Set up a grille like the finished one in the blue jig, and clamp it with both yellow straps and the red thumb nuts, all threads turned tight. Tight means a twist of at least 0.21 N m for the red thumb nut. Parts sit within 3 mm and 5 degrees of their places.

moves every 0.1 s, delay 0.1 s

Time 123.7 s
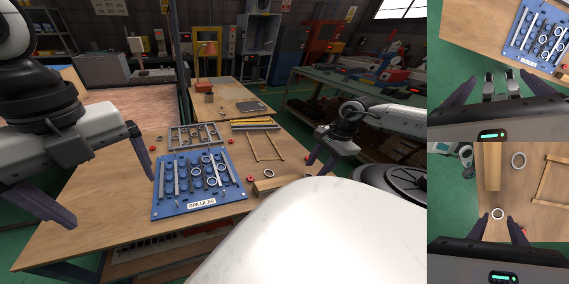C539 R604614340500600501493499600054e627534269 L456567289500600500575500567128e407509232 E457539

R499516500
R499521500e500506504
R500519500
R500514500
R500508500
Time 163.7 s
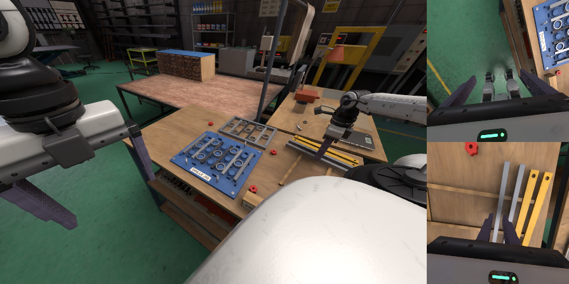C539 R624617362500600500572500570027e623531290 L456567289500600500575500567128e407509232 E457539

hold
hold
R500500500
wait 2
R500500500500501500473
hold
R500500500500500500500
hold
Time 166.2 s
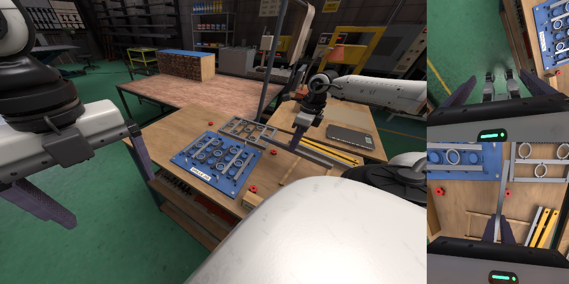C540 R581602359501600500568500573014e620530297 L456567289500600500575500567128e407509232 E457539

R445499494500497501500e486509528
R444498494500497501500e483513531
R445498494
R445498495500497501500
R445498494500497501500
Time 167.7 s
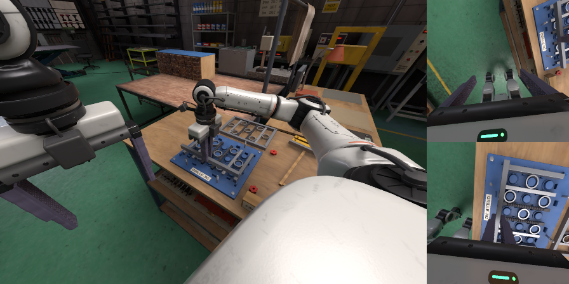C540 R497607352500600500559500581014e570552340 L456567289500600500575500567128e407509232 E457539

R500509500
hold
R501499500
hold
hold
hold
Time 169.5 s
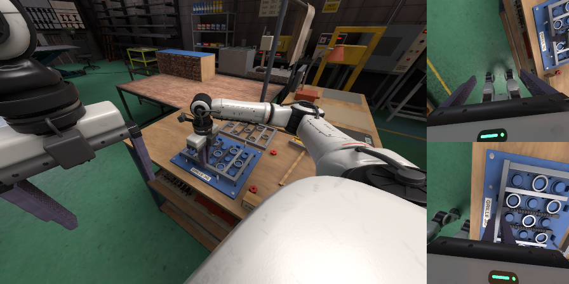C540 R496616353501600500559500581014e569555340 L456567289500600500575500567128e407509232 E457539

R501503500
R500504499
R500502500
hold
hold
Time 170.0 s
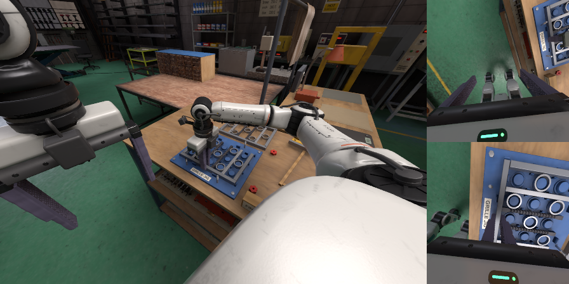C540 R496619353500600500559500581014e570556339 L456567289500600500575500567128e407509232 E457539

R500500500500500500510
R500500500500500500504
hold
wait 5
R500499499
R500495499
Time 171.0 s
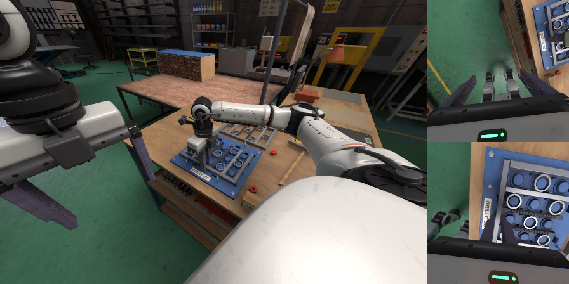C539 R496619353500600500559500581018e570556339 L456567289500600500575500567128e407509232 E457539

R501489500
R505478501
R511469502500500500509
R526473505
R544484509500501500500
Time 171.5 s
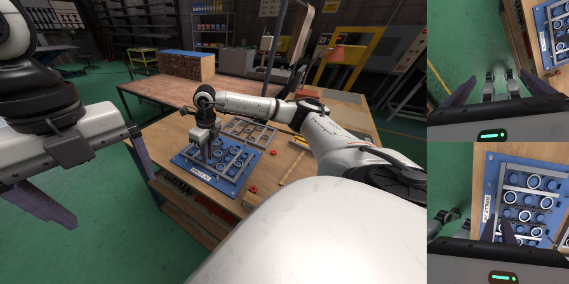C539 R502607354500600500559500581026e575551339 L456567289500600500575500567128e407509233 E457539

R554493511499502500500
R556498511499502499500
R555500512500503499500
R555500512500503500500
R556500511500503500500
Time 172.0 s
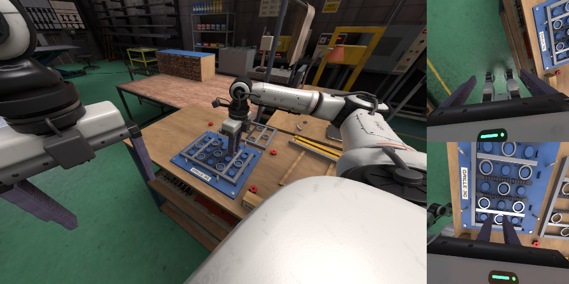C539 R529605359500600500562500578027e595545329 L456567289500600500575500567128e407509232 E457539

R556500511
R555500511500502499500
R555500512500503499500e524488473
R556500512500503500500
R556500512500503500500
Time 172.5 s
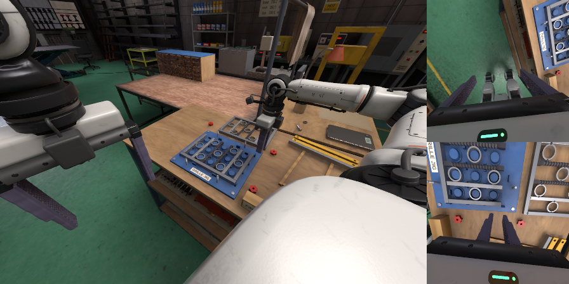C539 R559605364500600500566500575027e612536313 L456567289500600500575500567128e407509232 E457539

R556500511500503499500
R555500511500503499500
R555500512500503500500
R556500512500503500500e506498489
R556500511500503499500e504499492
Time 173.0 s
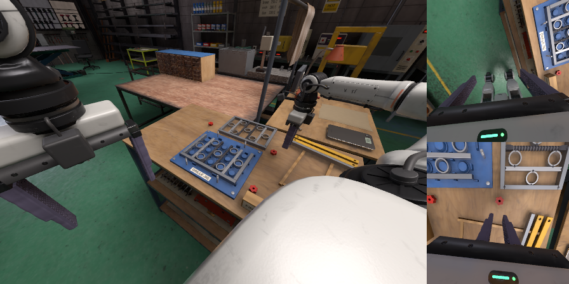C539 R590605370499600499570501572027e618530302 L456567289500600500575500567128e407509232 E457539

R555500512e502500496
R555501512500501499500e500502500
R552503511500501500500
R540507508
R525511505501501499500
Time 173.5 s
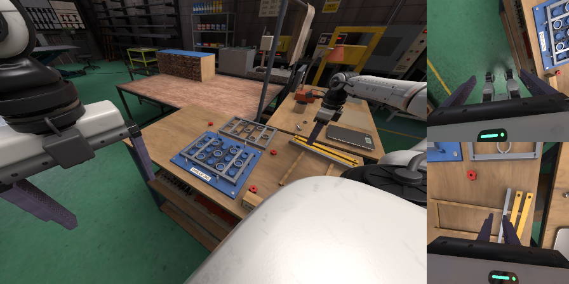C539 R619606375499600499572501569027e619531301 L456567289500600500575500567128e407509232 E457539

R511510503
R504506501
hold
hold
hold
hold
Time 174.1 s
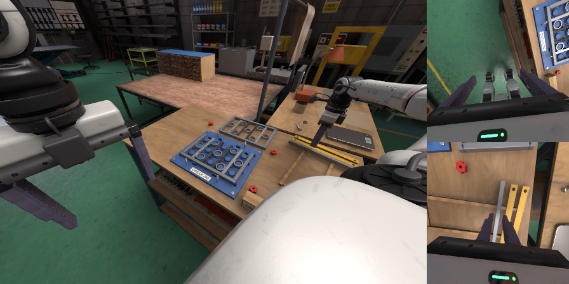C539 R624610376500600500572500569027e618532302 L456567289500600500575500567128e407509232 E457539

hold
R502501498
R505503495
R510505490
R513507487
R513512487
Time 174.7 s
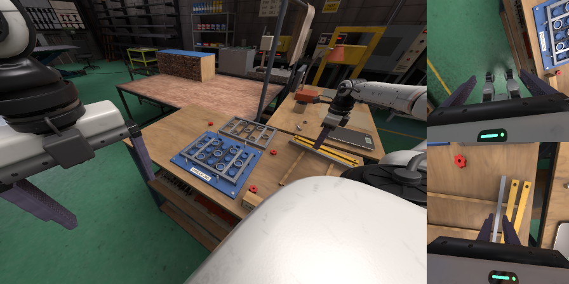C539 R627611373500600500572500569027e619531300 L456567289500600500575500567128e407509232 E457539

R511516489
R506515494
R502512498
R500507500
R500503500
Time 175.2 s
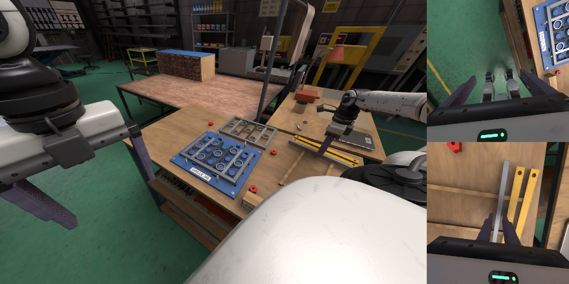C539 R631618369500600500572500569027e621531297 L456567289500600500575500567128e407509232 E457539

hold
hold
hold
R500500500500500500473
hold
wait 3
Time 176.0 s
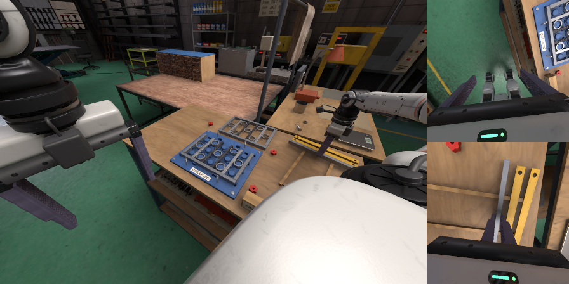C539 R631619369500600500572500569014e620531297 L456567289500600500575500567128e407509232 E457539

hold
R500497500
R500492500
R499482500e502500496
R498471500
R489464502500499500500
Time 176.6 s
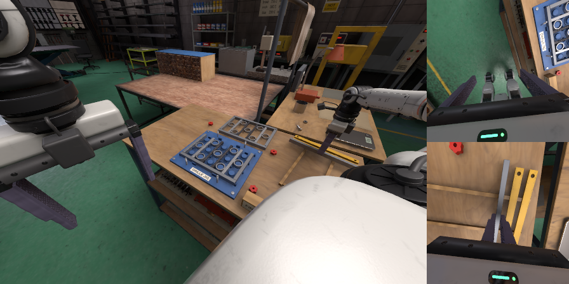C540 R630614369500600500572500569014e621531296 L456567289500600500575500567128e407509232 E457539

R474465505
R458475509500498500500
R448488510
R444496511500497501500
R444498511500496501500e492509517
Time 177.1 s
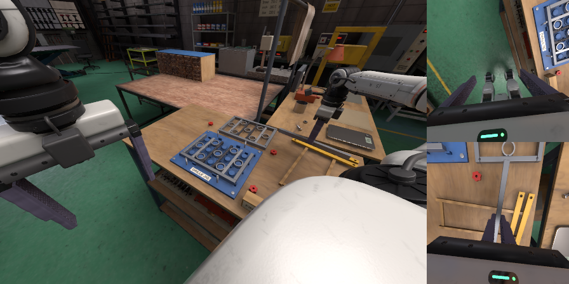C540 R611602373501600499571500571014e619528298 L456567289500600500575500567128e407509232 E457539

R444498511501496500500e490512521
R443498511501497501500
R444498511500497501500
R444498511500497501500
R444498511500497500500
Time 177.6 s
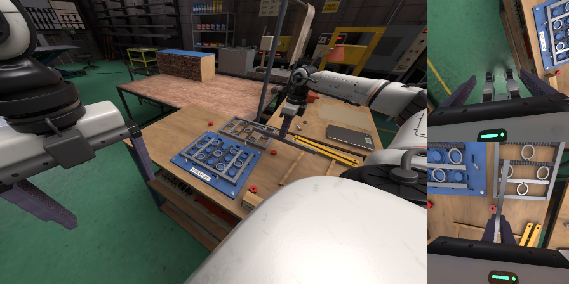C540 R581602380501600499566500575014e613534311 L456567289500600500575500567128e407509232 E457539

R444498511500496500500
R444498511501496501500
R444498511501497501500
R444497511500497501500
R444497511500497500500
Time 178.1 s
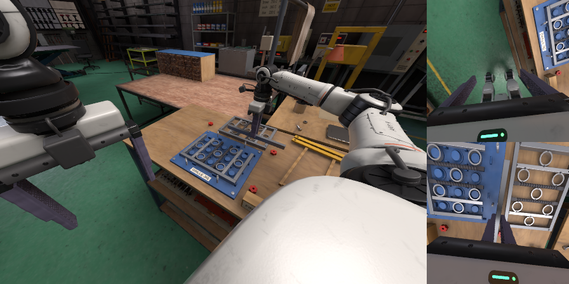C540 R548602388500600499561501579014e594545330 L456567289500600500575500567128e407509232 E457539

R446502511501498500500
R449510510501498501500
R462516507
R480520503
R494517501
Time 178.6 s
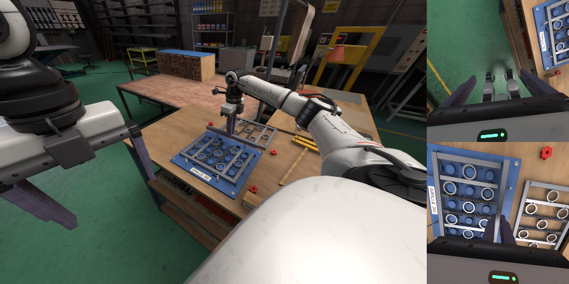C540 R526608392500600499559500581014e577550338 L456567289500600500575500567128e407509232 E457539

R500509500
R500502500
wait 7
R500497500
hold
hold
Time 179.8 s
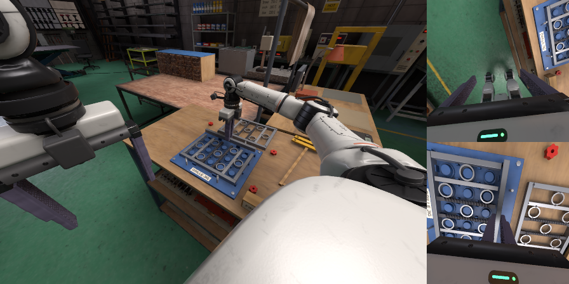C540 R525612393500600500559500581014e576552338 L456567289500600500575500567128e407509232 E457539

hold
R499498499
R499499498
R500501498
R501503499
R500503500
R499503500
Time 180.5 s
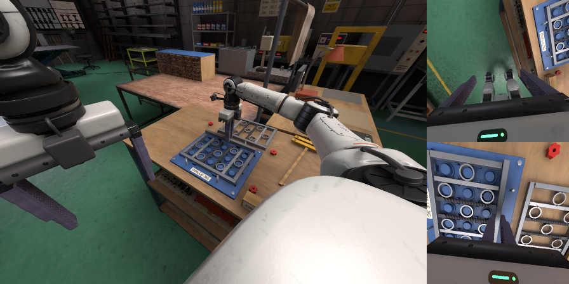C540 R525614392500600500559500581014e576553338 L456567289500600500575500567128e407509232 E457539

R499501499
R499500498
R499500498
R500502499
R500503499
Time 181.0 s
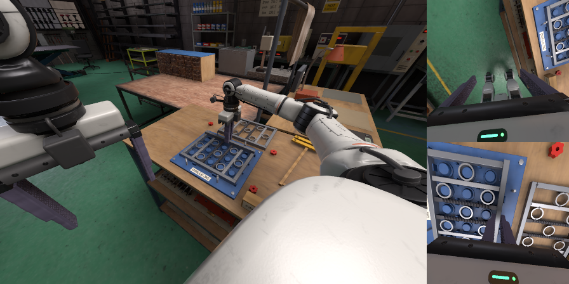C540 R524616392500600500559500581014e576553338 L456567289500600500575500567128e407509232 E457539

R500504499
R500503500
R500501500
hold
hold
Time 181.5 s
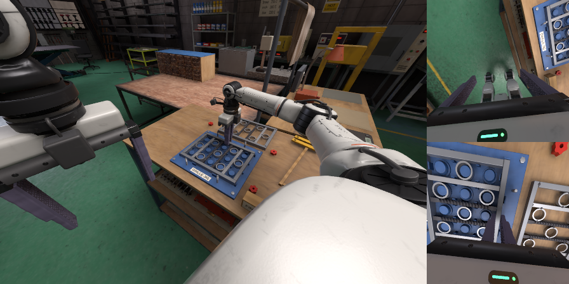C540 R524619392500600500559500581014e576554338 L456567289500600500575500567128e407509232 E457539

R500499499500500500510
R500499499500500500504
hold
hold
hold
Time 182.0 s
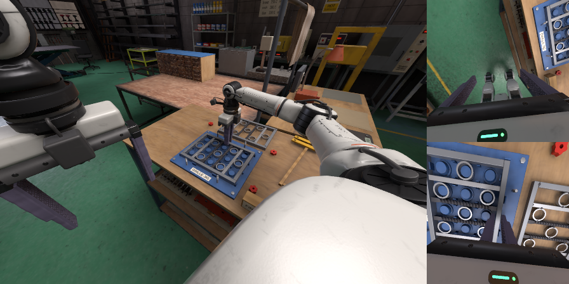C539 R524618392500600500559500581018e576554338 L456567289500600500575500567128e407509233 E457539

R500497500
R501490500
R504479500
R510470500500500500510
R526473500500501500500
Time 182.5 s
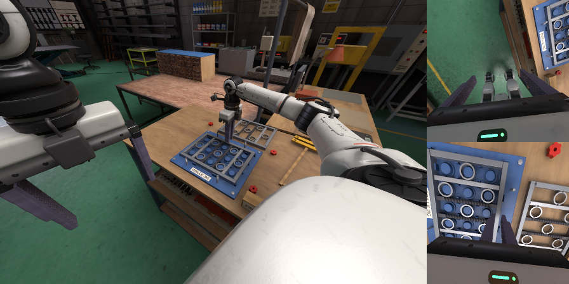C539 R526612392500600500559500581018e577553338 L456567289500600500575500567128e407509232 E457539

R543483500
R553492499500502500500
R556497499500503499500
R556500500499503499500
R555501500499503500500
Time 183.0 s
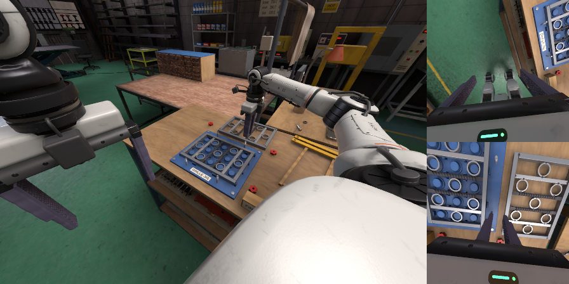C539 R550605391500600500562499579028e592547331 L456567289500600500575500567128e407509232 E457539

R556500500500503500500
R556500500500503500500
R556500499500503500500
R555500499500503499500
R555500500500503499500
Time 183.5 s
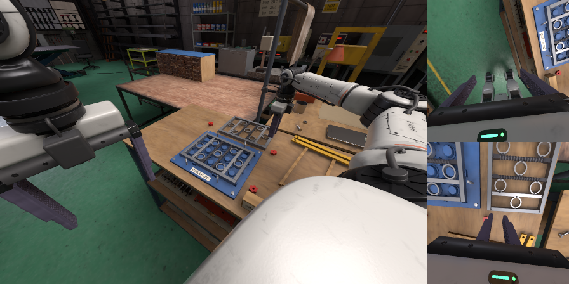C539 R581605390500600500566500575028e605540321 L456567289500600500575500567128e407509232 E457539

R556500500500504500500e512495489
R556500500500504500500
R555500500501503499500
R556500499500503499500
R556500500
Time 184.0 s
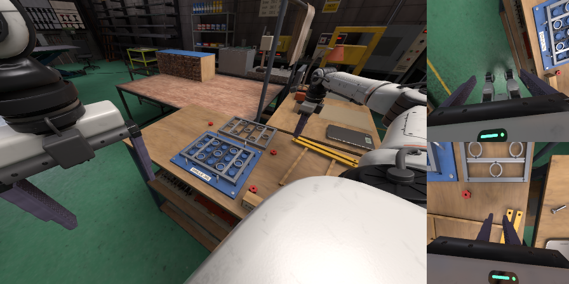C539 R611605390500600500570500571028e611536314 L456567289500600500575500567128e407509232 E457539

R554504500500502499500
R550508501
R536513501
R519518500
R507515501
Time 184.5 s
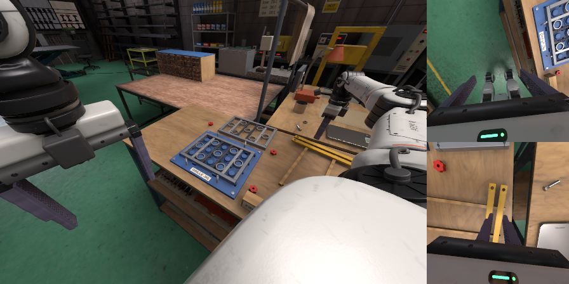C539 R636609389500600500572500569028e606539319 L456567289500600500575500567128e407509232 E457539

R502508501
hold
hold
R500500500
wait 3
R502502498
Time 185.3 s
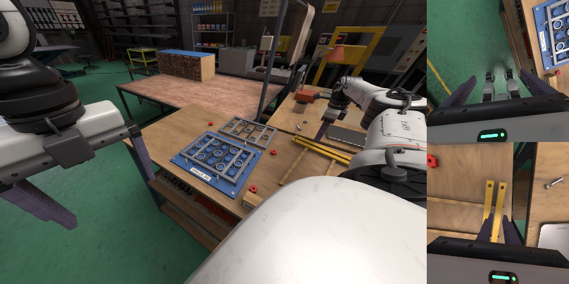C539 R637613389501600500572499569028e605541321 L456567289500600500575500567128e407509232 E457539

R505505495
R508512493500500501500
R508518493
R505518496
R502515498
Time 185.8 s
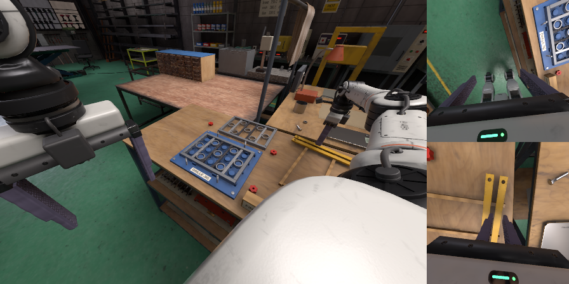C539 R640618386500600500572500569028e606541320 L456567289500600500575500567128e407509232 E457539

R500509500
R500504500
hold
hold
R500500500
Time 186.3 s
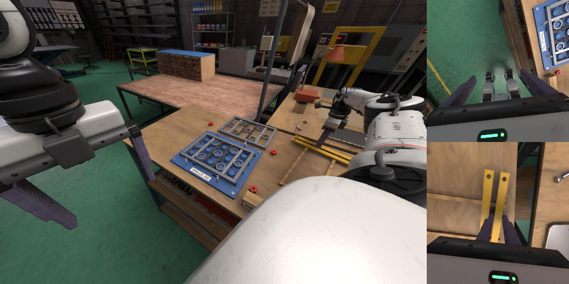C539 R640622386500600500572500569028e606542320 L456567289500600500575500567128e407509232 E457539

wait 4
R500501501
hold
hold
hold
R500499500500500500472
hold
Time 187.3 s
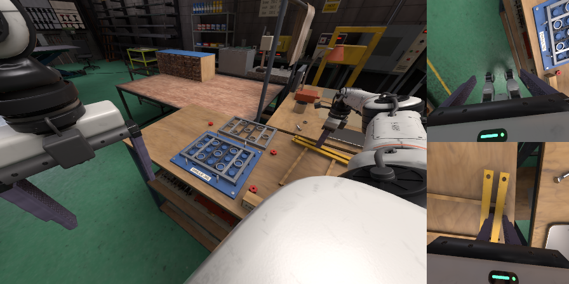C539 R640622386500600500572500569028e605542321 L456567289500600500575500567128e407509232 E457539

R500500500
hold
hold
hold
R500498500
R500493500
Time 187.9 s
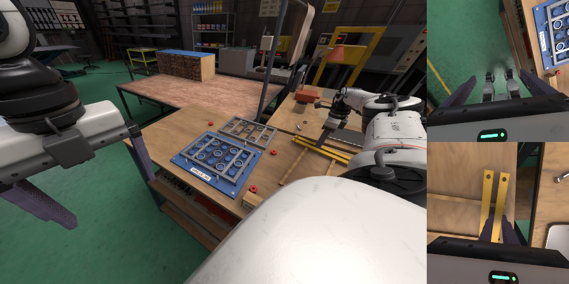C539 R640622386500600500572500569022e605542321 L456567289500600500575500567128e407509232 E457539

R500483499
R499471499500501500500
R490466498500503500500
R476470495500505500500
R464476492500509500500
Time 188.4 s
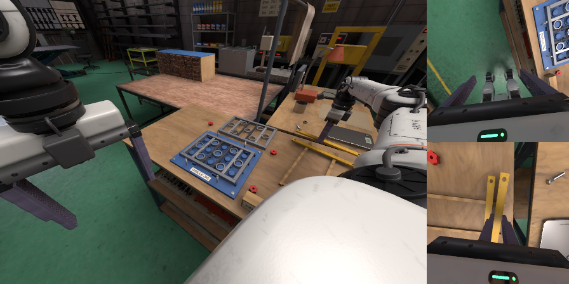C540 R637610385501600500574500567022e608538317 L456567289500600500575500567128e407509232 E457539

R454486489500515501500e516488478
R446495488500519501500e512492481
R443500488500522501500
R443500487499523501500
R443499488499524501500
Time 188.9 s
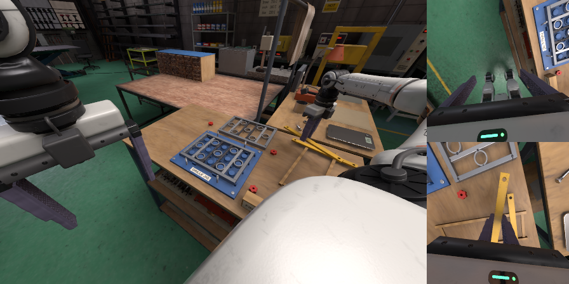C540 R611606380501600501592499539022e616530306 L456567289500600500575500567128e407509232 E457539

R443499488499524501500
R443500488500524501500
R443500488500524501500
R443499488499524501500
R444499488499524500500
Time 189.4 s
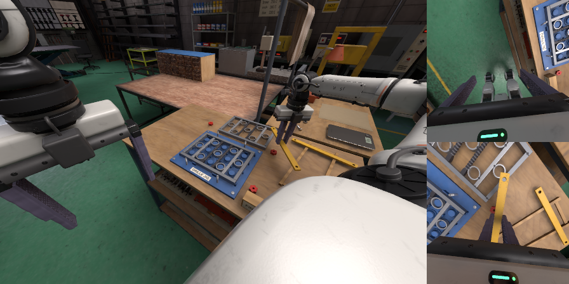C539 R580606375500600501600500495022e615530307 L456567289500600500575500567128e407509232 E457539

R444499488499524500500
R444499487500524501500
R444499488500523501500
R444499488499520501500
R445500488499516501500
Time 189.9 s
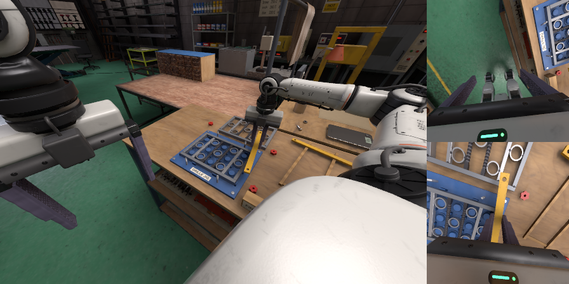C539 R549606369500600500588500453022e607537318 L456567289500600500575500567128e407509232 E457539

R451502489500511500500
R466507493500505500500e479512516
R480509496
R492507498
R498504499
